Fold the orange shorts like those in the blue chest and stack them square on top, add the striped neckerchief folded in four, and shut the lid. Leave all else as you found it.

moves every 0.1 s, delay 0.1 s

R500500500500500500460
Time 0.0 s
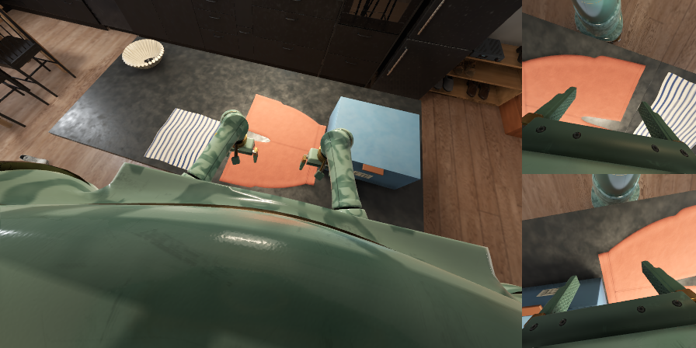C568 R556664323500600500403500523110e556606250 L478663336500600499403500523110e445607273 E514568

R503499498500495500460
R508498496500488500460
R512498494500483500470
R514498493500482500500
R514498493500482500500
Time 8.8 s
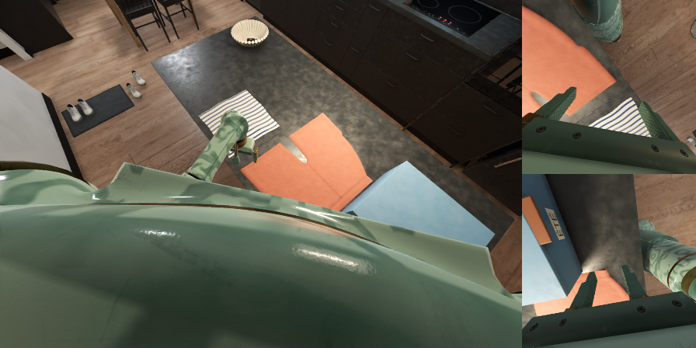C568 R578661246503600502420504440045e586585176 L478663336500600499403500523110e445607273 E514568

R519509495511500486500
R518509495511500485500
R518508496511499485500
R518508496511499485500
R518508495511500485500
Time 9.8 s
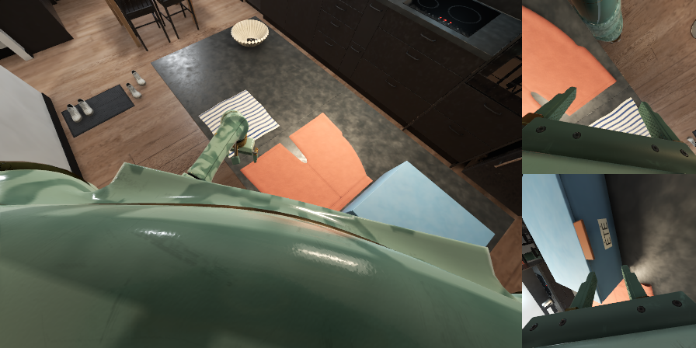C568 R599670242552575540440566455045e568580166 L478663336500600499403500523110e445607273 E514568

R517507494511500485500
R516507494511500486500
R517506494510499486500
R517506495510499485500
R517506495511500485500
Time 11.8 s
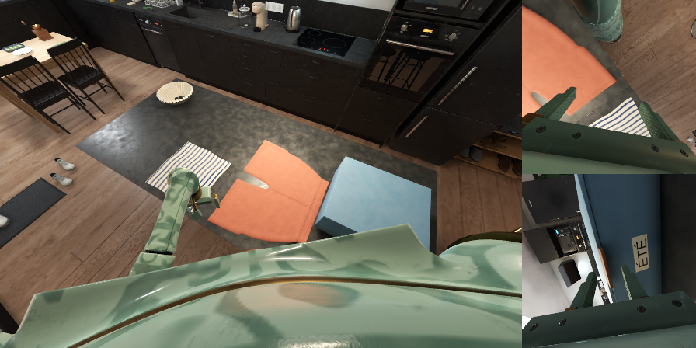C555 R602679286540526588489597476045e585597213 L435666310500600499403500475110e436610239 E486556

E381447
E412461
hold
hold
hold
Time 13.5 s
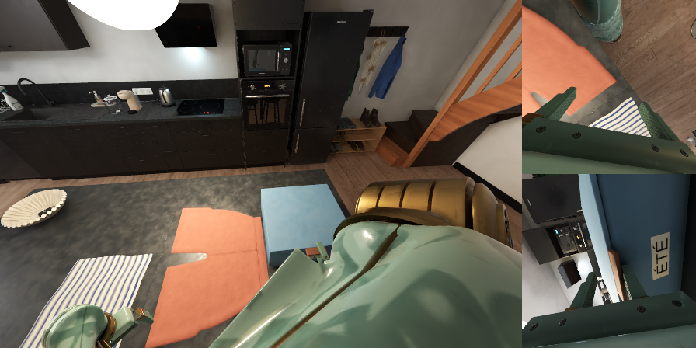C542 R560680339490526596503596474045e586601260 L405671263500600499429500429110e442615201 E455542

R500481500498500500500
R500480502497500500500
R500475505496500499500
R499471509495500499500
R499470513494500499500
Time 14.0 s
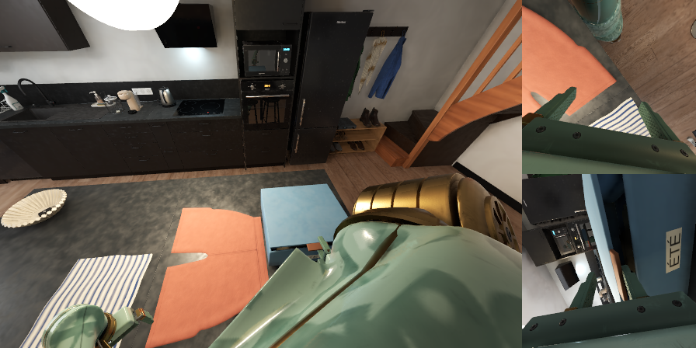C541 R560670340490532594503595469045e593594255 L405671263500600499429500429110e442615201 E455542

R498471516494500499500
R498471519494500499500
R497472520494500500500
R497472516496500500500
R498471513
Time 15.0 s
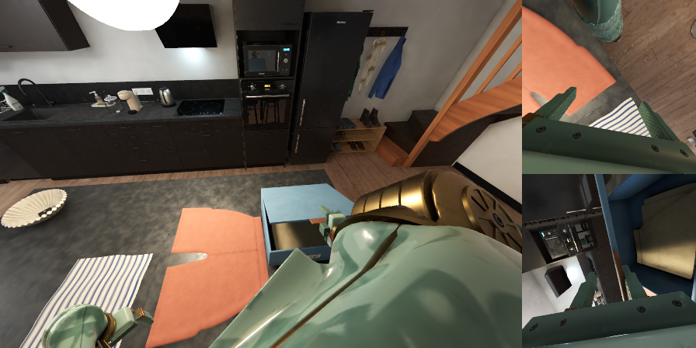C541 R559639354490545589504589455045e607578260 L405671263500600499429500429110e442615202 E455542

R499470519499500499500
R499481513
hold
R500498502
R500499501
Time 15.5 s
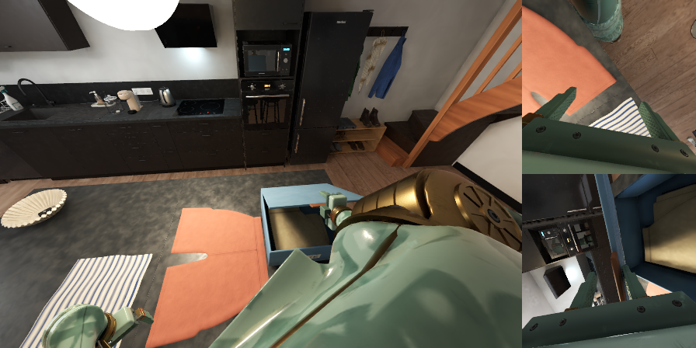C542 R558627361490547587505588453045e612571268 L405671263500600499429500429110e442615201 E455542

R500497502e499502498
R500488510499500500500e499501503
R499477519e501499509
R498472524498500500500e501499515
R497472526498501500500e501501517
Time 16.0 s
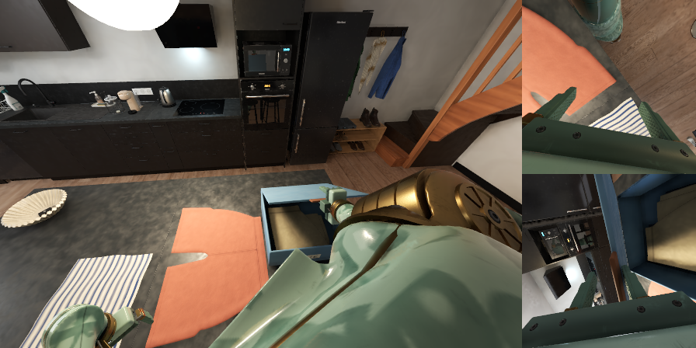C541 R558621366490549587505587452045e613571272 L405671263500600500429500429110e442615202 E455542

R497472528498500499500e499503520
R497474528498500499500e497506521
R497475529497500500500e496506524
R497476530496500500500e495506527
R497478532496500500500e493507530
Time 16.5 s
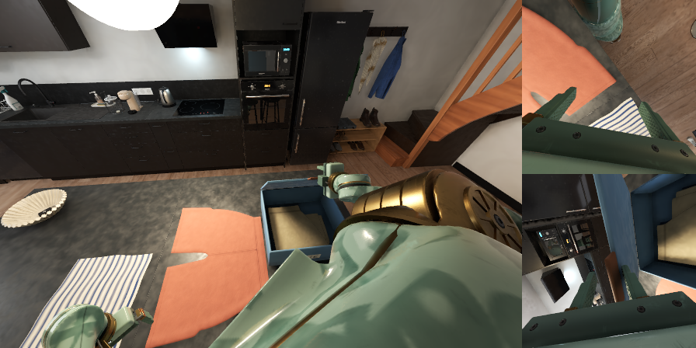C541 R556609379491553584506585447045e612572281 L405671263500600499429500429110e442615202 E455542

R497480532496500499500e490508532
R497481533496500499500e490504534
R496482534495500499500e492493538
R497484534495500500500e494483539
R497485534496501500500
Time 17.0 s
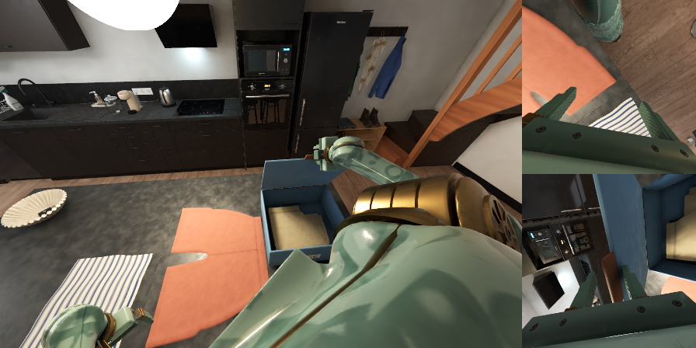C541 R554599396491561579507580440045e607573299 L405671263500600500429500429110e442615202 E455542

R497487534496501499500
R496488535495500499500
R496490536495500499500
R497492534496500500500
R498495521498500500500
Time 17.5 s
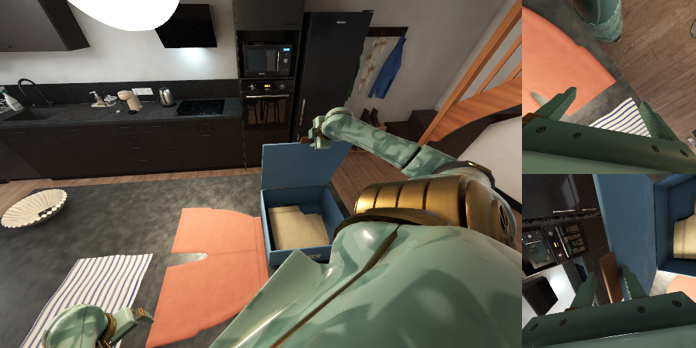C541 R552592414492568573507574433045e603561318 L405671263500600499429500429110e442615202 E455542

R500498507
R500499499500500500500
hold
hold
R499499512499500500500
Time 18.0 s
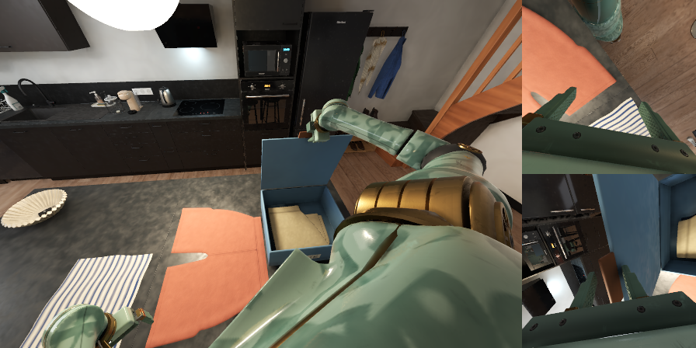C541 R552591420492569572507572431045e600556323 L405671263500600499429500429110e442615202 E455542

R498498525497500500500
R497497531496500499500
R497498530496500499500
R498498526497500499500
R499498523497500500500
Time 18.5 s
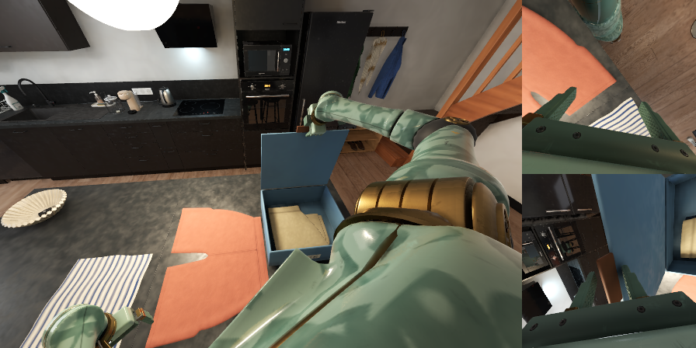C542 R550590431493573568508568427045e594544333 L405671263500600499429500429110e442615201 E455542

R498499521498500500500
R498499521
R498500519499500499500
R499501516
R499501514499500500500
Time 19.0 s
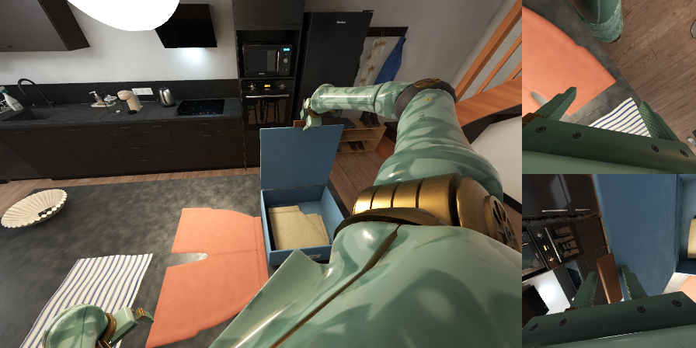C541 R549590442493575565508566425045e581530342 L405671263500600499429500429110e442615201 E455542

R499500513
R499500508
hold
hold
R501499499
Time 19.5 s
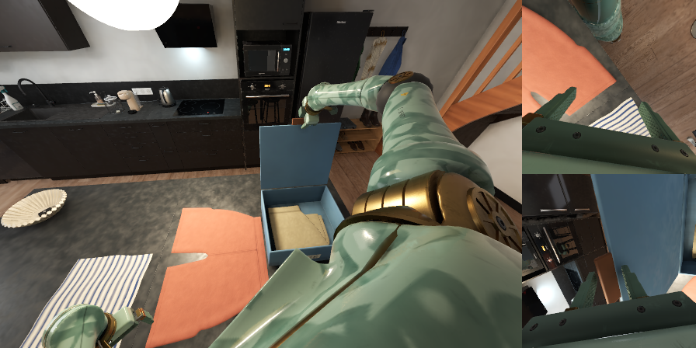C542 R549591448493576565508565424045e574529346 L405671263500600499429500429110e442615201 E455542

hold
hold
hold
R501499499
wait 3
R500502505498500500500e487498505
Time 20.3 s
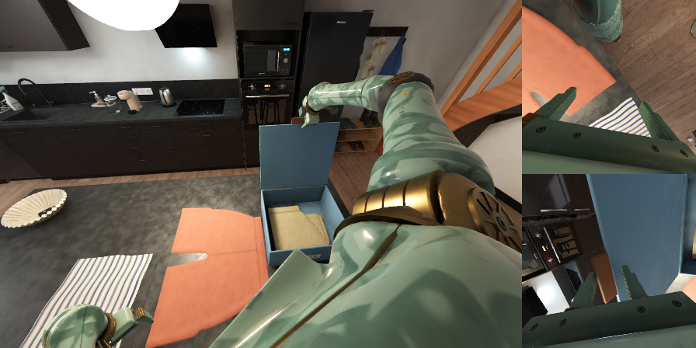C542 R549590448493576565508565424045e574529346 L405671263500600499429500429110e442615201 E455542

R499504511497500499500e476500509
R498506514e471503512
R498507513499500500500e470501510
R499505509e472497507
R500500505e479496505
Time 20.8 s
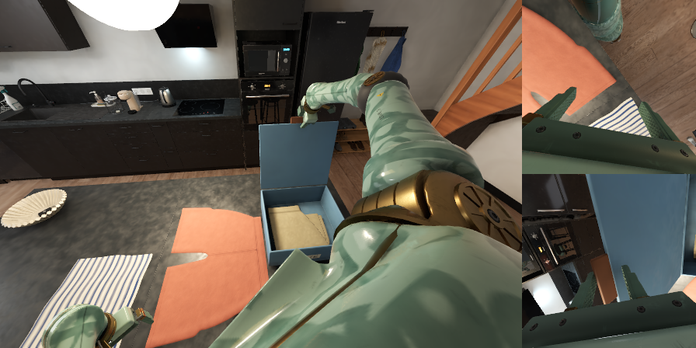C542 R548593453493578562508563422045e563529350 L405671263500600499429500429110e442615201 E455542

R500498502e489498502
hold
hold
hold
R501498500505501500511
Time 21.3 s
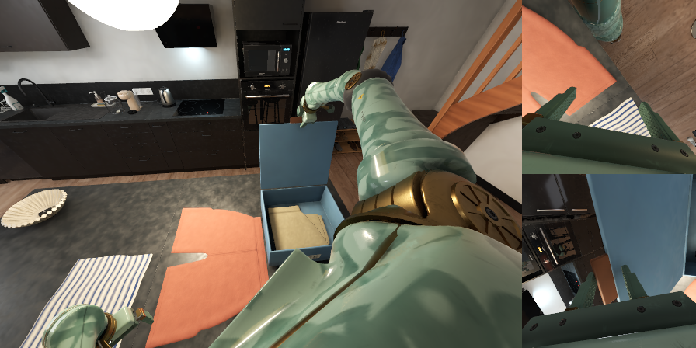C541 R548593454493578562508563422045e557528351 L405671263500600499429500429110e442615201 E455542

R500497500509501501500
R499498501511500501500
R499499503511500501500
R499501506508500501500
R499503508504500501500
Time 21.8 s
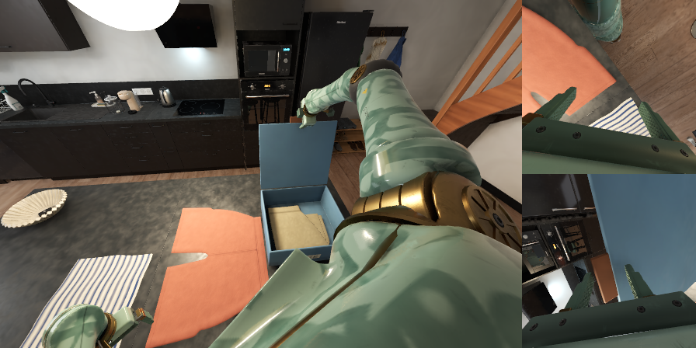C541 R548592455493568573507573432056e558524350 L405671263500600499429500429110e442615202 E455542

R499504508502499500500e494511503
R500501507502500500500e487505503
R500498505503500500500
hold
hold
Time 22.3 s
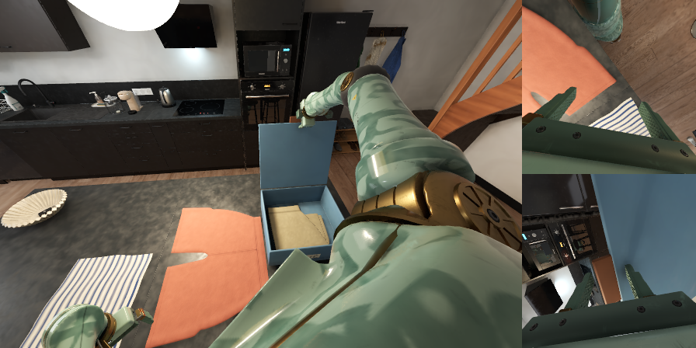C541 R548593459492564577507577436056e555527352 L405671263500600500429500429110e442615202 E455542

hold
R500493493
R501483480
R503477471
R505479468499500500500
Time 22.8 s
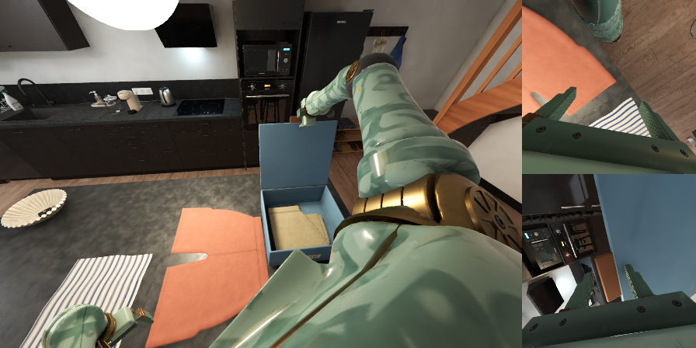C542 R548590454492564577507577437056e556519349 L405671263500600499429500429110e442615201 E455542

R503491473492500500500
R501506482485500499500e509496496
R500514488482501498500e513509500
R502515488482502498500
R503515479486507501500e505501499
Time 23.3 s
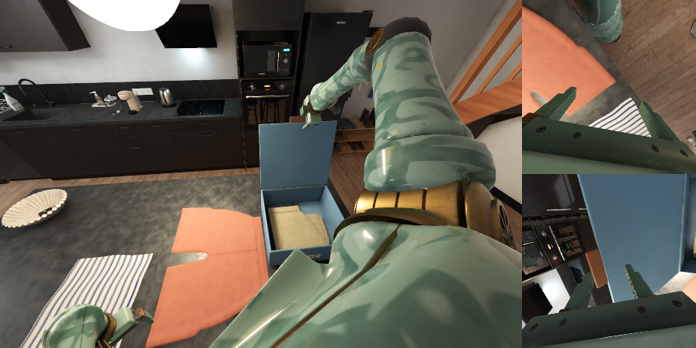C541 R549588443493576565508566425056e560510346 L405671263500600500429500429110e442615202 E455542

R503515470491513504500e499490496
R503516465494517505500e494485496
R503516466494517505500e492486496
R504517468494517505500e492488497
R505518469494518505500e491490497
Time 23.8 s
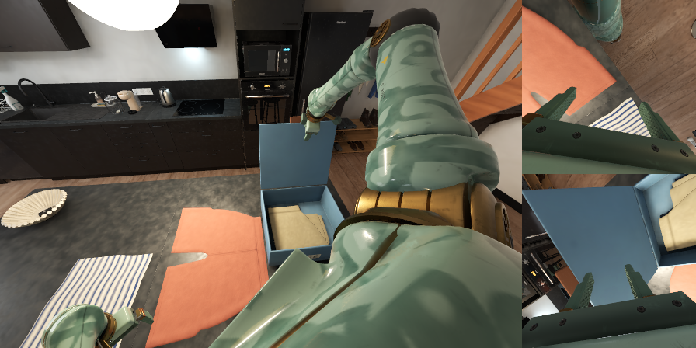C541 R551597429501586552486551415056e560506344 L405671263500600500429500429110e442615202 E455542

R504517468494518505500e491491498
R504517467493517505500e491493498
R503516466493517505500e493495499
R504517466494517505500e494496499
R503517467494517505500e496498500
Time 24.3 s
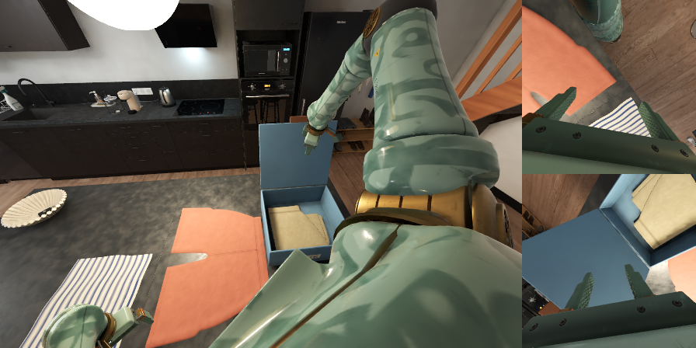C541 R553606412507591540456539419056e555501343 L405671263500600499429500429110e442615201 E455542

R503518468494517505500e498499500
R503518467493518505500e501501500
R504517467493517505500e501501500
R503516466494517505500e500502501
R502516467494517505500e499503502
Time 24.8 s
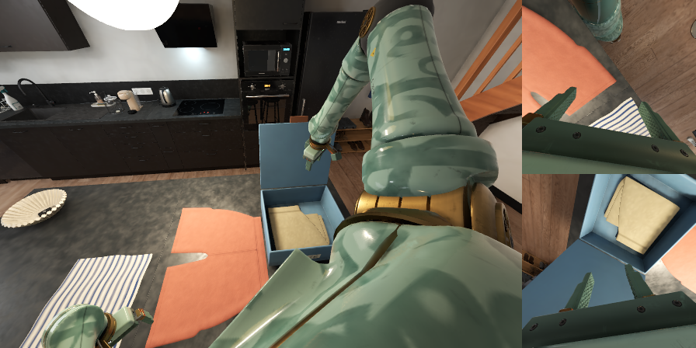C542 R555615395509596527429526434056e553501343 L405671263500600499429500429110e442615201 E455542

R502517467494517505500e504504502
R503517467494517505500e507506502
R503517467494517505500
R503517467493517505500
R502517467494517505500
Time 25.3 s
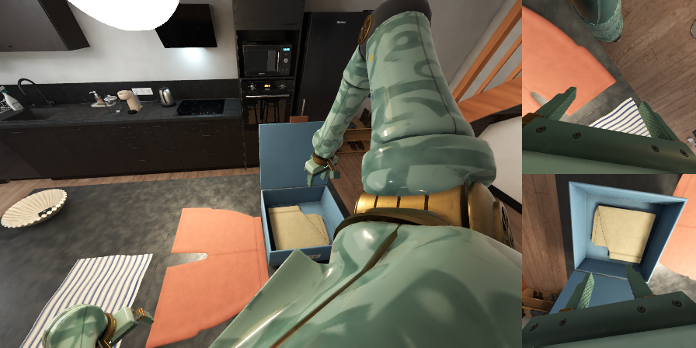C542 R556625378507599514410513457056e554503344 L405671263500600499429500429110e442615201 E455542

R501517467494517505500
R502516467494517505500
R502515469494516505500
R501509480496510503500
R501503493
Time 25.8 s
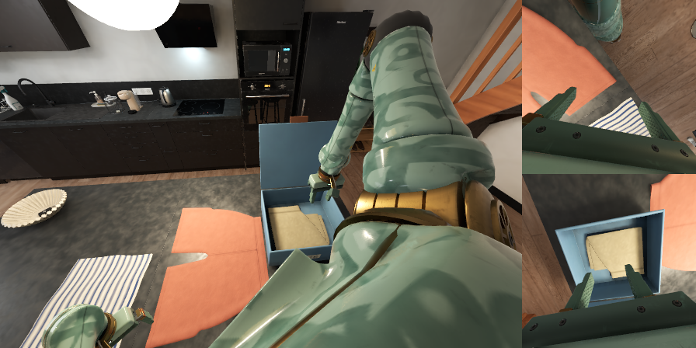C541 R557633361501600502401501486056e559508345 L405671263500600499429500429110e442615201 E455542

hold
R499500500500500500500
hold
hold
R500500498
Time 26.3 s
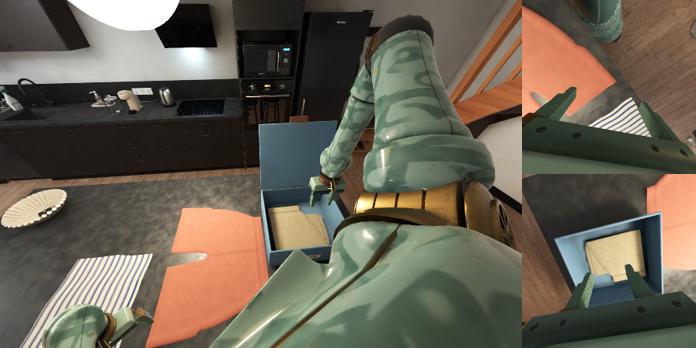C542 R557634359500600500401500489056e560508345 L405671263500600499429500429110e442615201 E455542

R499501494498499501500
R496504489496497502500
R494507484494496504500
R491509478492494505500
R488510474491492507500e526515496
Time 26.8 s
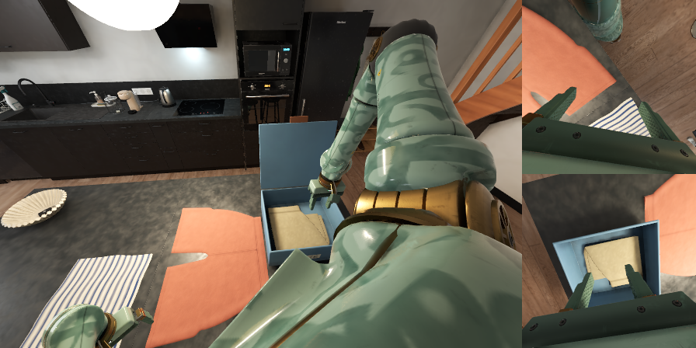C541 R556636355497600495401496486056e563510345 L406671263500600499429500429110e442615201 E455542

R485510470491490508500e533519493
R482511467491488509500e536525491
R478512467492486510500e535530490
R474512467492484511500e534536489
R471511469494482512500e533542486
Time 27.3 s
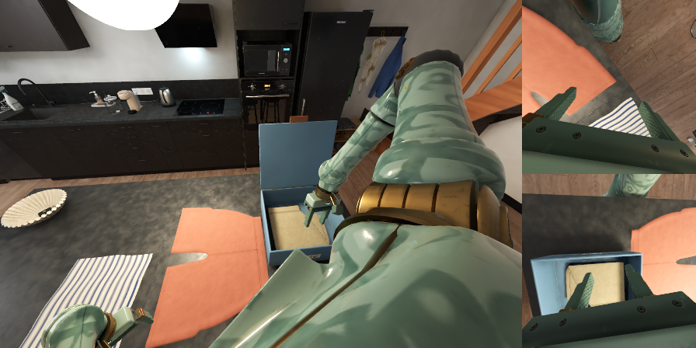C541 R547642340485596478407479469056e579521341 L405670263500600499429500429110e442615201 E455542

R467511473497481512500e531548484
R463511477501480512500e526552481
R460510483504480512500e519556480
R457509489508481512500e513559478
R453507496511482512500e505561477
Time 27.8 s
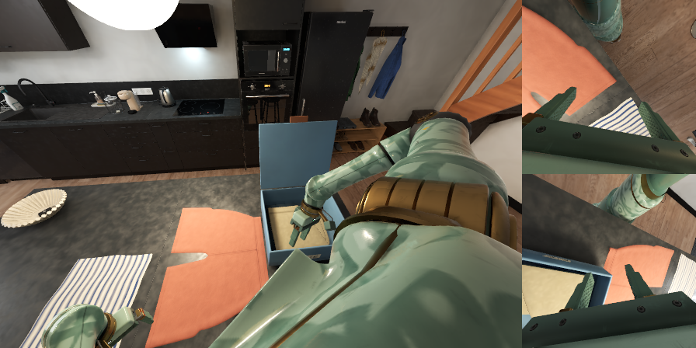C541 R530648327476592468430460440056e594547333 L405671263500600499429500429110e442615201 E455542

R451505503514485510500e497562476
R449501511517489509500e488561476
R449498516518493508500e481560475
R451494520518497506500e475557475
R455492522518502504500e470553474
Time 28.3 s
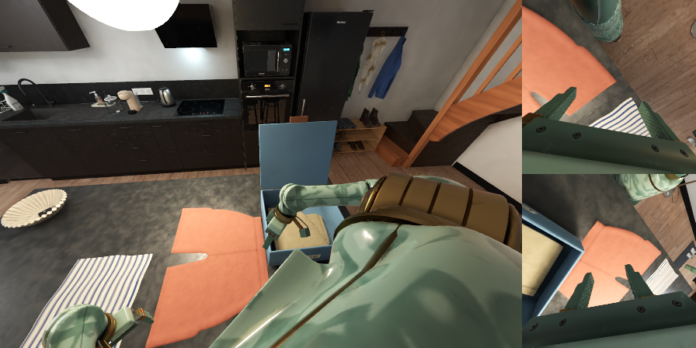C541 R504650329466593485455469416056e591579320 L405671263500600499429500429110e442615201 E455542

R461491523516507503500e467547474
R466490522514511502500e464541473
R472489521512513501500e463535474
R478488518510514501500e464530475
R483489515508515500500e465525476
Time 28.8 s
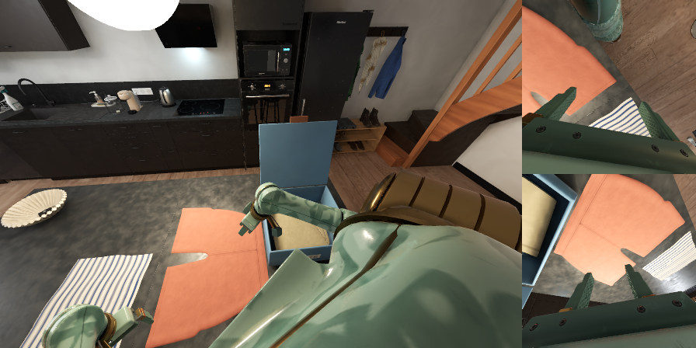C541 R484645341462591514445490417056e573603307 L405671263500600499429500429110e442615201 E455542

R487489513506514500500e467519479
R490490510505513500500e470514482
R493492508504511499500e474511484
R494493505503509499500e478508487
R496495503502507500500e484505491
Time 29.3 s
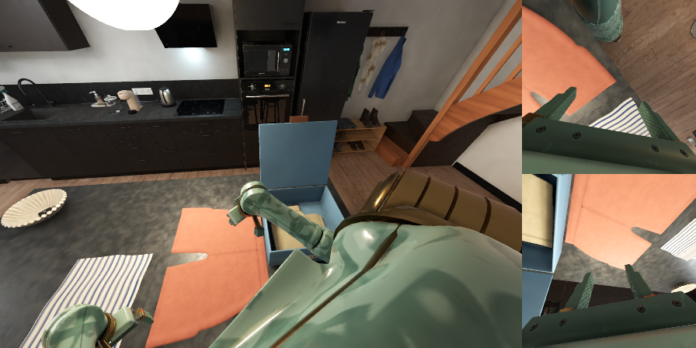C541 R477639348468589533427498432056e556612297 L405671263500600499429500429110e442615201 E455542

R498496502501505500500e490503494
Re495502497
hold
hold
hold
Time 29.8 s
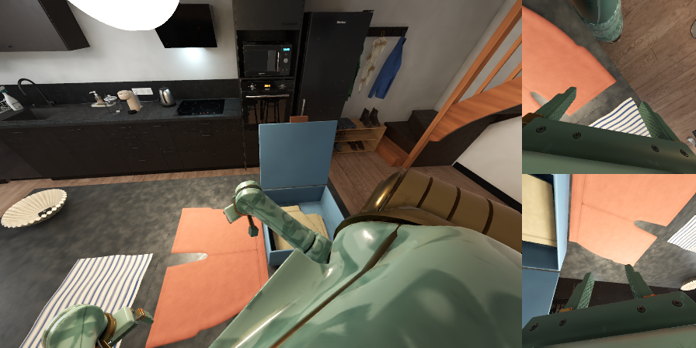C541 R476637349470588536422500437056e551614294 L405671263500600499429500429110e442615201 E455542

R485511497501497501500 L488502504503498504460
R469523493502495502500 L475505508507497508460
R461528491503494502500 L469507510508496510460
R461528491503493503500 L469507510509496510478
R462528491502493503500 L469506510509496511500
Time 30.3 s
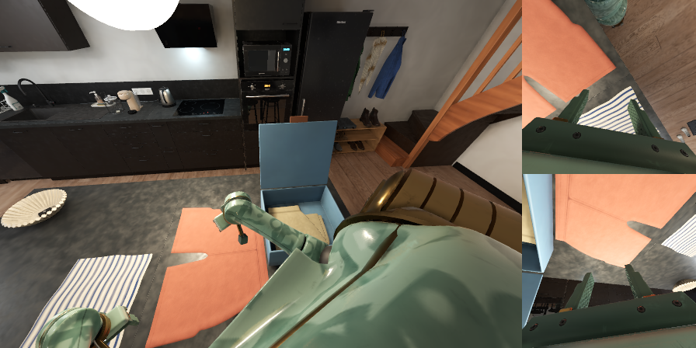C541 R464646346466587537426500432056e547614295 L396673266489599508433498426056e438614200 E455542

R462528491502493503500 L470505510509496511500
R462528491502493503500 L471505511509496510500
R462528491503493503500 L469505510509496510500
R461528491503493503500 L469505510509496511500
R462528491502493503500 L469505510509495511500
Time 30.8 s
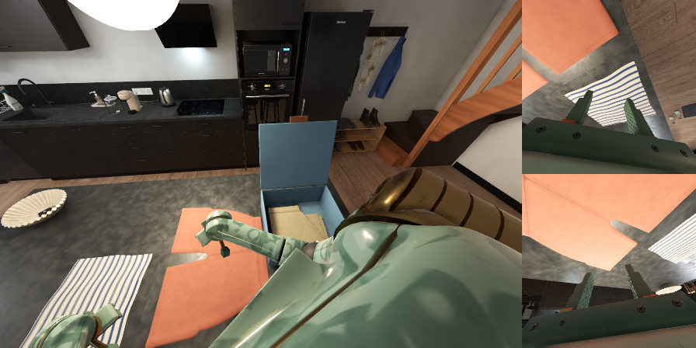C541 R444661342458583536435500424056e536614297 L380676272470593521439498421055e432612198 E455542

R462528491502493504500 L470505509509495511500
R462528491502493504500 L470504510509496510500
R462528491502493503500 L470504510508496510500
R464526491502494503500 L472504509508496510500
R477516494502496502500 L483503506505498507500
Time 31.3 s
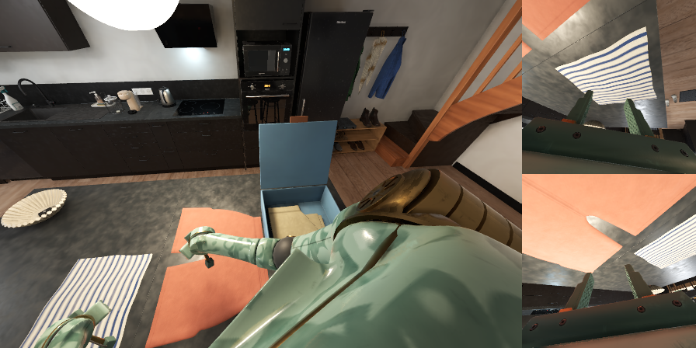C541 R424676338450580533445500417056e519610298 L364679277452582531446499416055e427610202 E455542

hold
R501500499
hold
hold
L499500500
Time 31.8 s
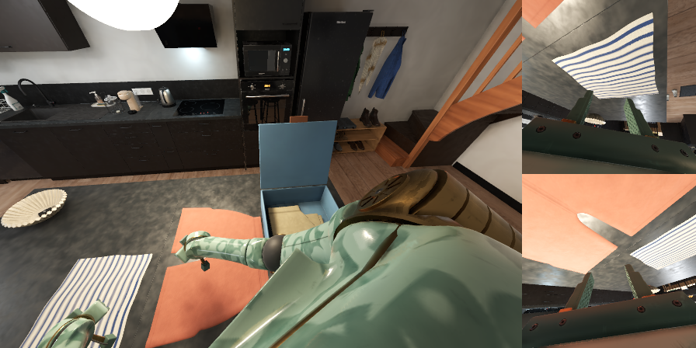C541 R420679337448579533447500415056e512607298 L361679278448579533447499416055e426609204 E455542

R498500500
R499500501
hold
hold
hold
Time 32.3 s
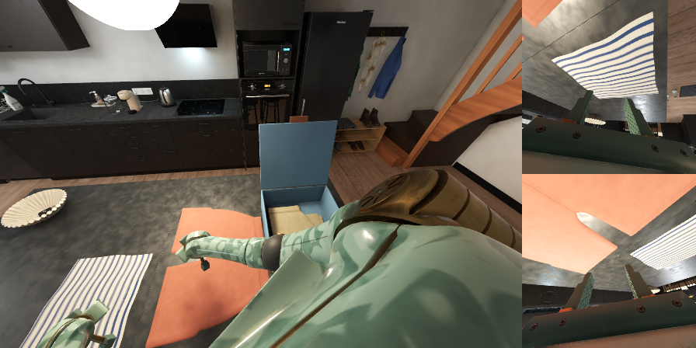C541 R420679337448579533447500415056e512607299 L361679278448579533447500416055e426609204 E455542

hold
hold
L500499499
Re502503503 Le498503497
R500499499
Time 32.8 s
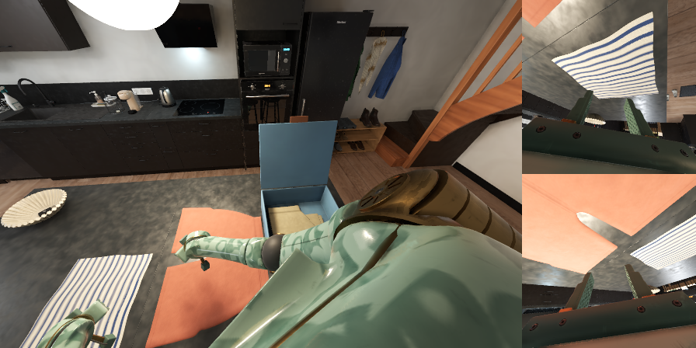C541 R420679337448579533447500415056e512607299 L361679277448579533447500415055e426609203 E455542

Re504508501 Le500507497
Re504510500 Le501509496
Re505513500 Le501512495
Re505513500 Le500512496
Re505514500 Le500513496
